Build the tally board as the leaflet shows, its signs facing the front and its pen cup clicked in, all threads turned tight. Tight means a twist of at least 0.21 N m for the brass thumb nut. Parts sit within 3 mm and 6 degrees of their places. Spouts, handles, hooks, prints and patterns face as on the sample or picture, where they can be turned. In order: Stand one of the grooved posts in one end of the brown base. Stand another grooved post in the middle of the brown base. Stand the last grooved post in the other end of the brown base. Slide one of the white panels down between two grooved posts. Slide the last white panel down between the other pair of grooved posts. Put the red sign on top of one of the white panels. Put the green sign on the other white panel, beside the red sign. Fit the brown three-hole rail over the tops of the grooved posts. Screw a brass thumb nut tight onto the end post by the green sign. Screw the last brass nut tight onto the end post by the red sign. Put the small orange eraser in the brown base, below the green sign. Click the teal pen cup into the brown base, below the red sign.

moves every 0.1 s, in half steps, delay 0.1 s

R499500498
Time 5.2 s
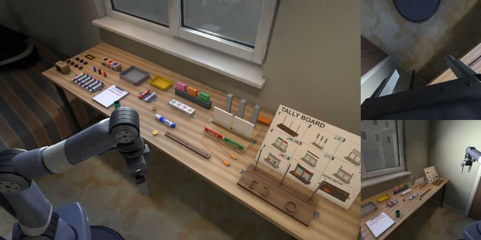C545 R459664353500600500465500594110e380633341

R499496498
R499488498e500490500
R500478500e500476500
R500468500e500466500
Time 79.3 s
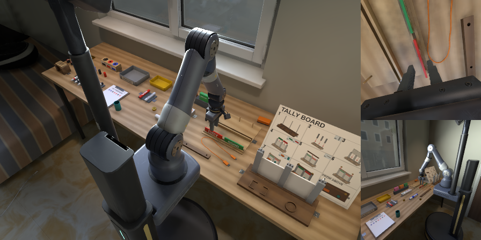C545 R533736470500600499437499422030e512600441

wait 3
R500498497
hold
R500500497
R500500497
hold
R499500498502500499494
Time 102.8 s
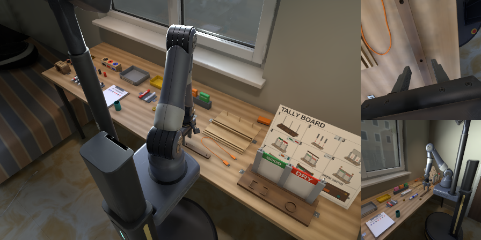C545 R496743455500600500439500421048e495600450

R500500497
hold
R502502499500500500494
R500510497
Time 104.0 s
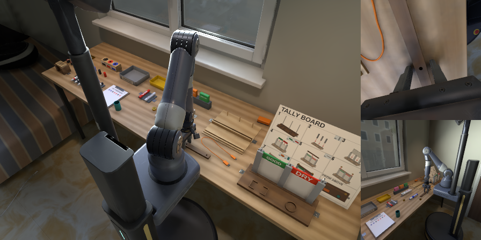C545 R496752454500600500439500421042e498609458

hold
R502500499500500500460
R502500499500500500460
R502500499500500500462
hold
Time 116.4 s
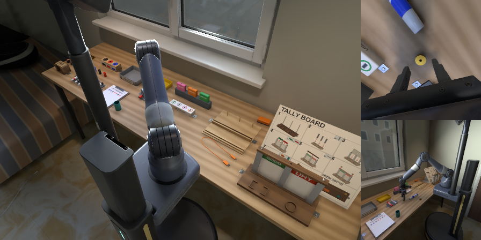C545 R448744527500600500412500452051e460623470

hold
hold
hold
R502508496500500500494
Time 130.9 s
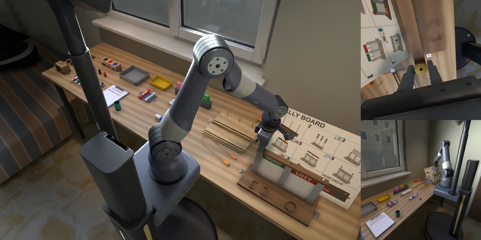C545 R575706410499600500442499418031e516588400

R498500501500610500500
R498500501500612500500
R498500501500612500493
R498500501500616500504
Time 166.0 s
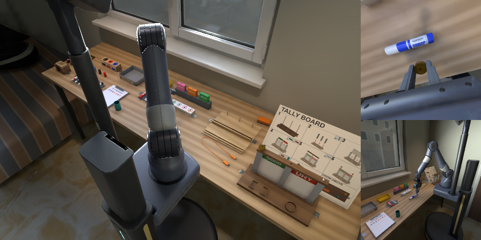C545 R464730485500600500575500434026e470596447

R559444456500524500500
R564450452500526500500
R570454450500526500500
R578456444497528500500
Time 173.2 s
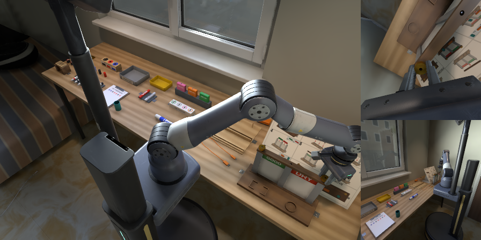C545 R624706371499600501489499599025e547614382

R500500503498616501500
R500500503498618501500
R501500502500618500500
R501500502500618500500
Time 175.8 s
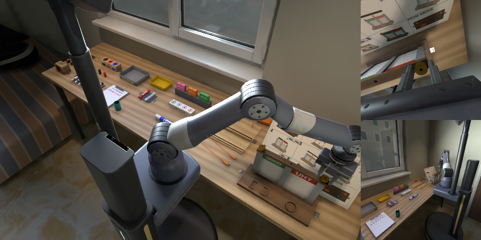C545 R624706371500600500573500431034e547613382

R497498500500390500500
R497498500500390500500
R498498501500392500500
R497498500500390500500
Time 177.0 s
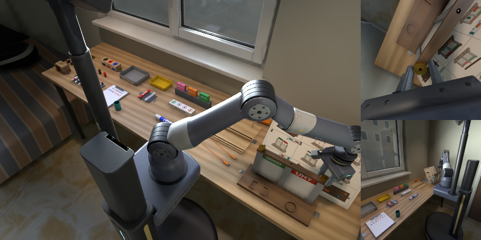C545 R624706371499600501473499596034e548614382

R498498501502388499500
R497500500500392500500
R497498500499390498500
R498498501500388500500
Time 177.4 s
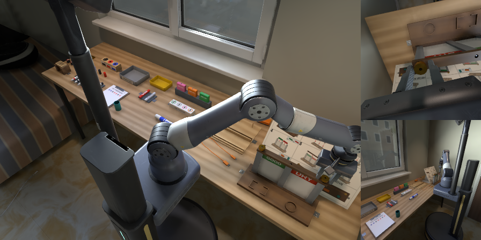C545 R624706371499600501411499545034e547614382

R498498501500390500500
R500500500502390499500
R499498498502392499500
R497498500500402500500
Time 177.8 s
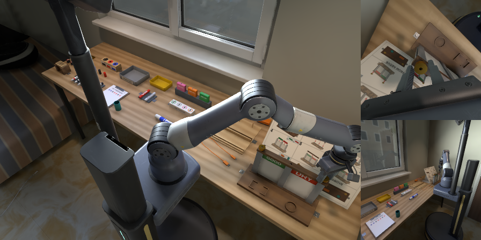C545 R624706371499600500407499462034e547614382

R498498501499418498500
R498498501502452499500
R497498500500484500500
hold
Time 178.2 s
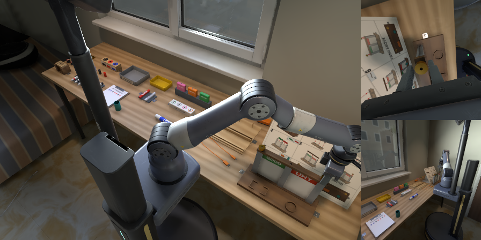C545 R624706371499600501444500417034e547613382

R498500501
hold
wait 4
R499500498500534500488
R499500498500572500500
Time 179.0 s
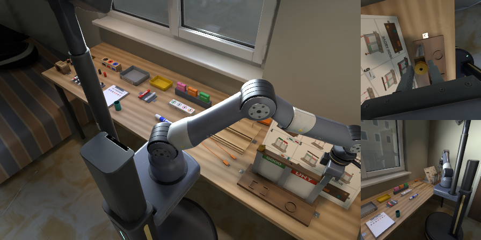C545 R624706371499600500444500417034e547613382

R498498501500592500500
R498498501500602500500
R498498501500610500500
R498498501500610500495
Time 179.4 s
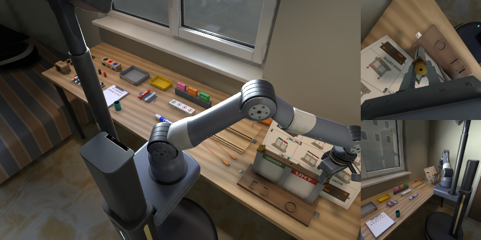C545 R624706371499600500405499468025e547614382

R498498501500612500500
R498498501500610500500
R498498501498610501500
R498498501498610501500
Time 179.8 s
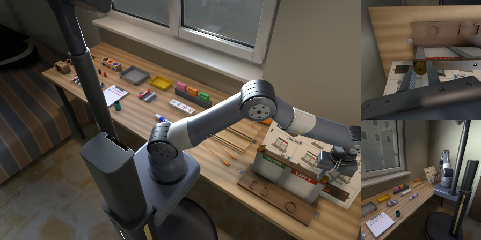C545 R624706371499600501412499548025e547614382

R498498501500610500500
R498498501500612500500
R498498501500610500500
R498498501500610500500
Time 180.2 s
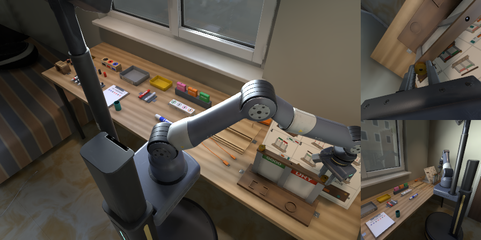C545 R624706371499600501477499597025e548614382

R498498501500612500500
R498498501500612500500
R498498501500610500500
R498498501500610500500
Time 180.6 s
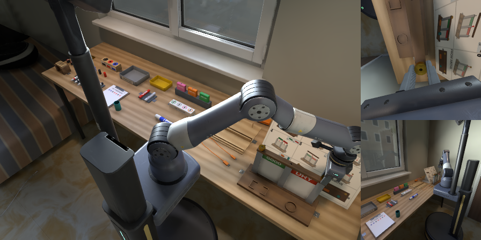C545 R624706371499600501557499582025e547614382

R498498501500612500500
R498498501501608502500
R498498501501610502500
R498498501498610501500
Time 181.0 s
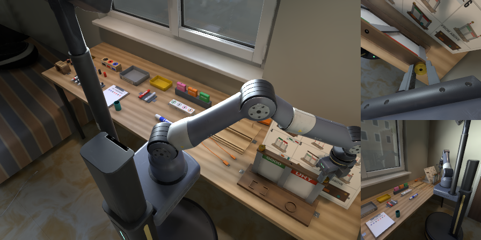C545 R624706371500600501599500514025e547613382

R498498501498612501500
R498498501500612500500
R498498501500610500500
R498498501500608500500
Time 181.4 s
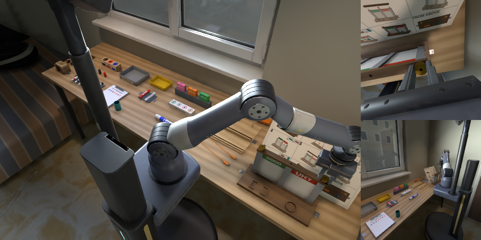C545 R624706371500600500576500435025e547613382

R498498501500600500500
R498498501500584500500
R498498501500548500500
hold
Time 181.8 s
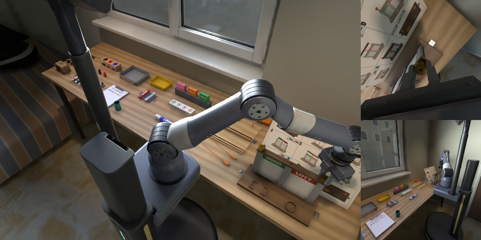C545 R624706371500600500521500402025e547613382

hold
R498498501500500500500
R498498501500494500510
R498498501500464500509
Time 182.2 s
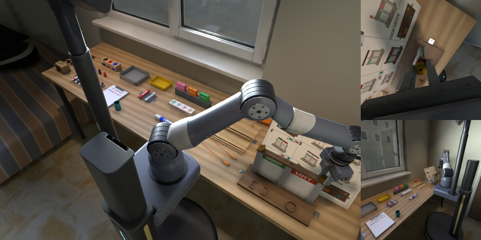C545 R624706371500600500506500400025e547613382

R498498501500430500500
R497498500500406500500
R497498500500390500500
R497498500500388500500
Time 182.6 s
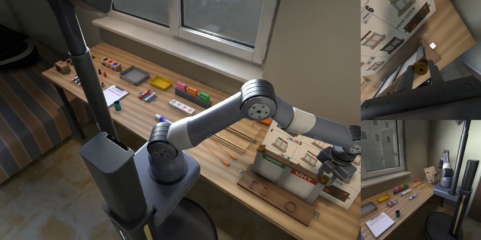C545 R624706371500600500542500409034e547613382

R497498500500388500500
R498498501500386500500
R498500501500386500500
R498500501502384499500
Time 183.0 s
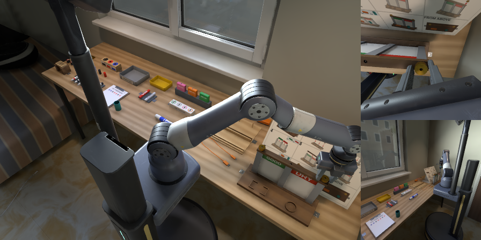C545 R624706371500600500598500481034e547613382

R497498500502384499500
R499498498500384500500
R497498500500386500500
R498500501500386500500
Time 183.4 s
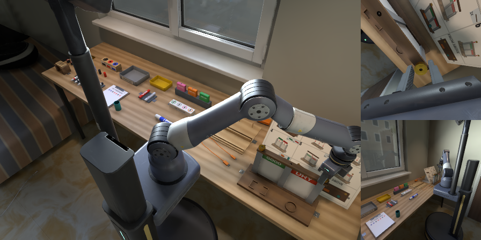C545 R624706371500600501578500563034e547613382

R497498500500386500500
R498498501500386500500
R500498500500384500500
R498498501500384500500
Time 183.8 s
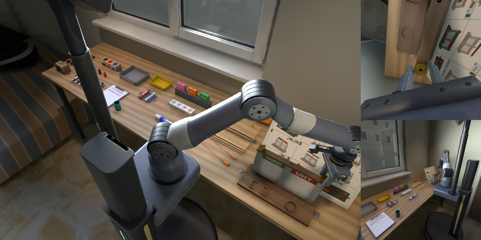C545 R624706371499600501514499599034e547614382

R497498500502386499500
R497498500502384499500
R499500498499384498500
R498500501499386498500
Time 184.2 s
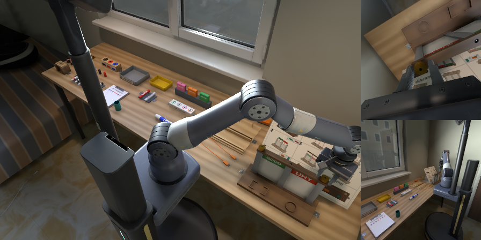C545 R624706371499600501426499567034e547614382

R498498501500386500500
R498498501500388500500
R497498500500388500500
R497498500502398499500
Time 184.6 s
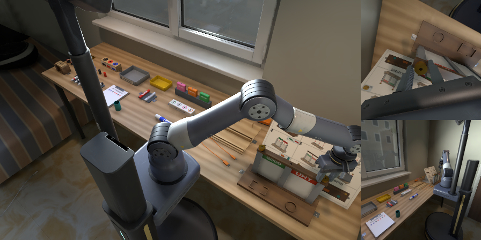C545 R624706371499600500401499487034e547614382

R497498500502412499500
R500498500500448500500
hold
R498500501
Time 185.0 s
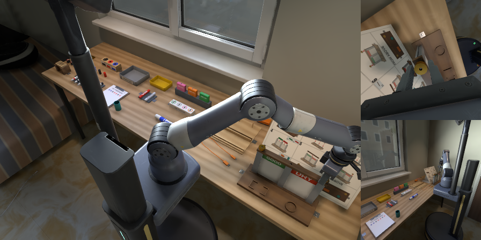C545 R624706371499600501427500432034e547614382

hold
R497498500500506500488
R497498500500536500500
R497498500500570500500
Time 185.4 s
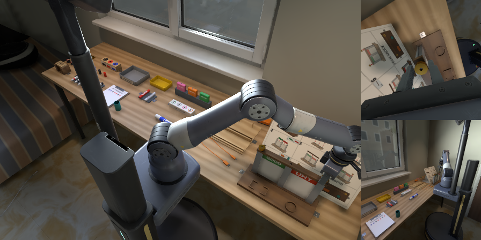C545 R624706371499600500426500433034e547614382

R498498501500596500500
R498498501500610500500
R498498501500612500494
R498498501498616501500
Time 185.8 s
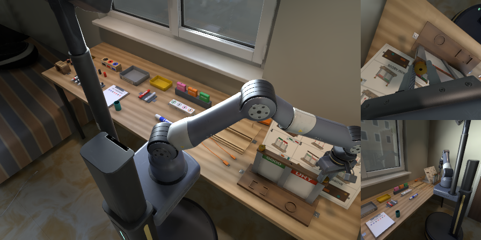C545 R624706371499600501400499492027e547614382

R498498501498616501500
R498498501500614500500
R498498501500616500500
R498498501500616500500
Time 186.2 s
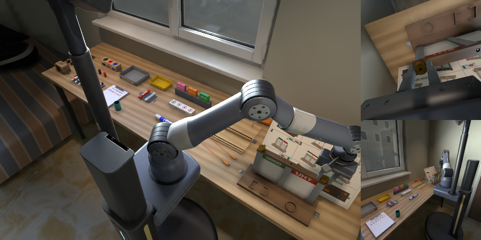C545 R624706371499600500422499563026e547614382

R498498501500616500500
R498498501500612500500
R498498501500612500500
R498498501500616500500
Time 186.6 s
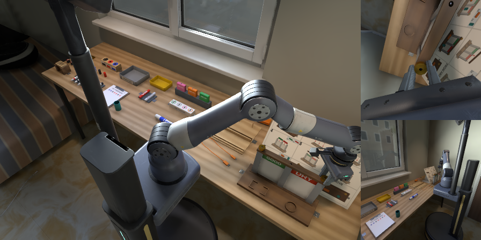C545 R624706371499600501508499600026e547614382

R498498501500614500500
R497500502500616500500
R497500502500616500500
R497500502500614500500
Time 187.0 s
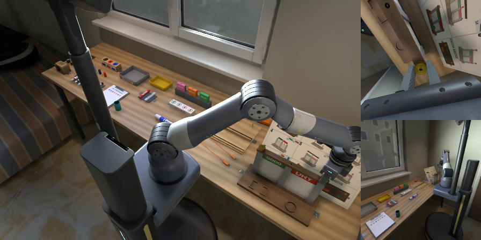C545 R624706371500600501582500558026e547613382

R498500501501614502500
R498500501501616502500
R498500501500614500500
R498500501500614500500
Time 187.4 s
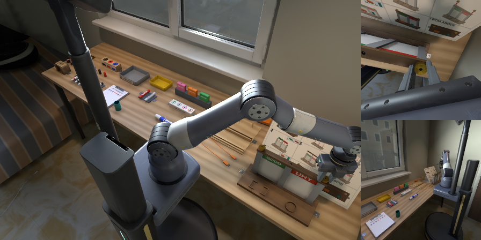C545 R624706371500600501597500475026e547614382

R498500501498616501500
R498500501498612501500
R498500501500602500500
R498500501500586500500
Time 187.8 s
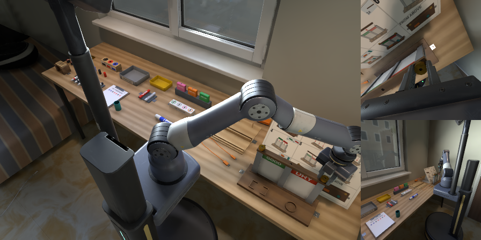C545 R624707371499600500545500411026e547614382

R498500501500550500500
hold
hold
R498500501500500500500
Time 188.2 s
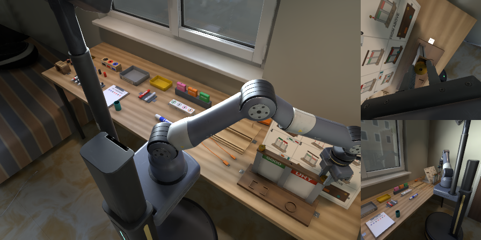C545 R624707371499600500506500400026e547614382

R498500501500494500510
R498498501500464500508
R498498501500430500500
R498498501502406499500
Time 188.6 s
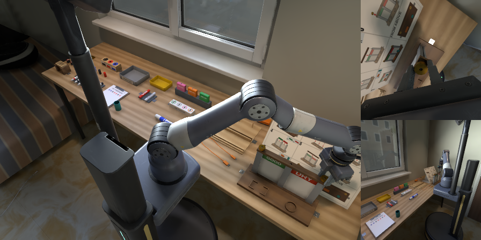C545 R624707371499600500511500401031e547614382

R498498501502390499500
R499498498500386500500
R499498498499388498500
R497500500502386499500
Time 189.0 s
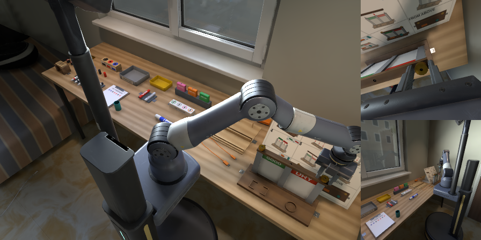C545 R624706371499600501581501442034e547614382

R497498500500386500500
R498498501500384500500
R498498501500386500500
R497500500500386500500
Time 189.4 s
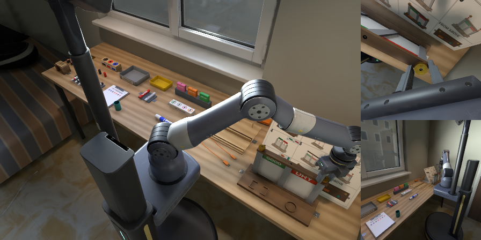C545 R624706371499600501597500525034e547614382

R497498500502384499500
R498498501502386499500
R498498501500386500500
R498500501500386500500
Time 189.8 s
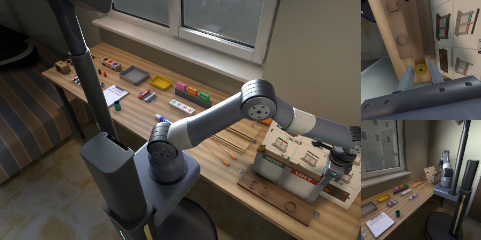C545 R624706371500600501545499590034e547614382

R497498500500384500500
R499498498499384498500
R500498500499384498500
R498498501500382500500
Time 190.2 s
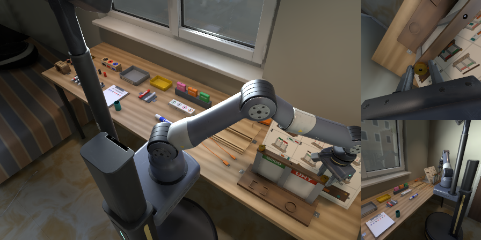C545 R624706371499600501472499596034e547614382

R497498500500384500500
R497500500500388500500
R498500501500386500500
R498498501500386500500
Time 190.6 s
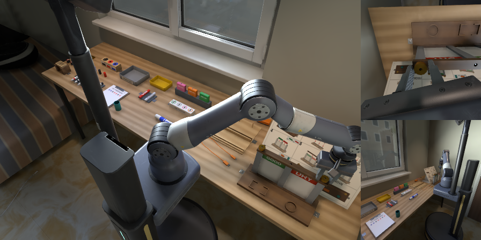C545 R624706371499600500408499540034e547614382

R498498501502384499500
R497498500502386499500
R497498500500388500500
R497498500500396500500
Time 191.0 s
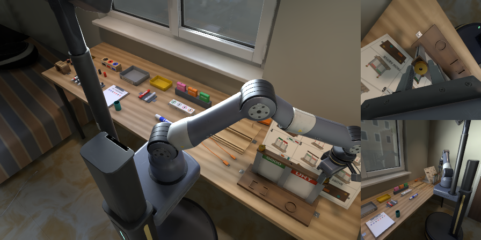C545 R624707371500600501415500447034e547613382

R500500500500414500500
R500498500500450500500
R498498501
hold
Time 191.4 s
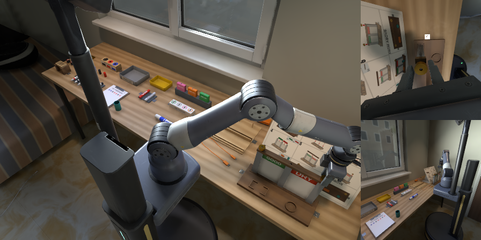C545 R624707371499600500462500408034e548614382

hold
R497498500499536498488
R497498500499574498500
R498498501500596500500
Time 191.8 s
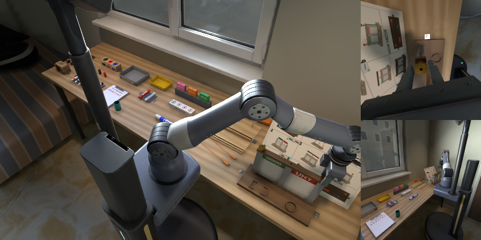C545 R624707371500600500453500412034e547613382

R498500501500608500500
R498500501500614500500
R498500501500616500495
R497500500500616500500
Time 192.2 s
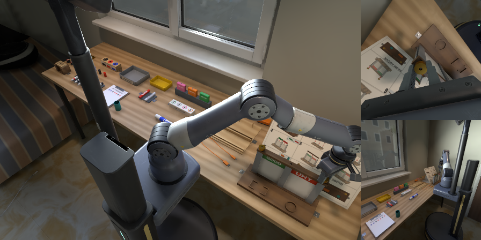C545 R624706371500600500404500470026e547613382

R497500500500612500500
R497500500500614500500
R497500500500614500500
R497500500501614502500
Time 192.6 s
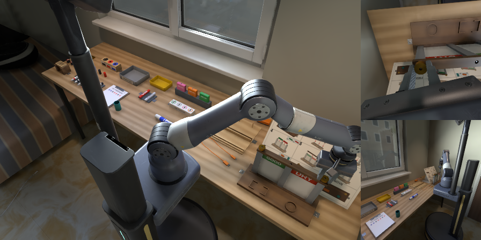C545 R624707371500600500410500544026e547614382

R496500501501614502500
R498500501500616500500
R497500502500616500500
R497500502500614500500
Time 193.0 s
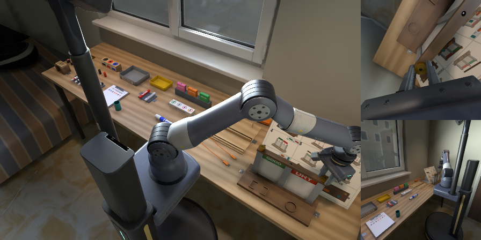C545 R624707371499600501487499599025e547614382

R497500502500614500500
R497500502500614500500
R497500502500616500500
R497500502500616500500
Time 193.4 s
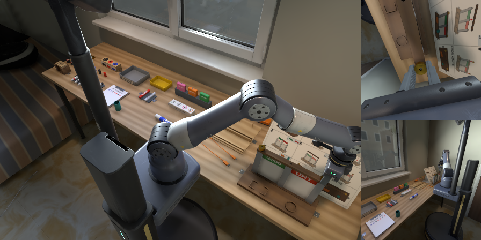C545 R624707371500600501566500575025e547614382

R497500502501616502500
R497500502501616502500
R497500502500614500500
R498500501500614500500
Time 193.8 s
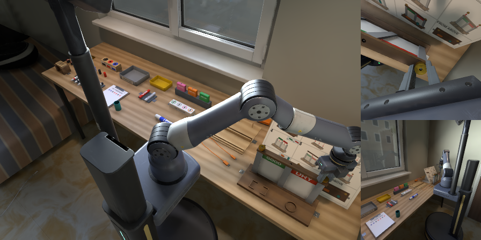C545 R624707371500600501600500497025e547613382

R498500501501616502500
R498500501501616502500
R498500501500614500500
R498500501500602500500
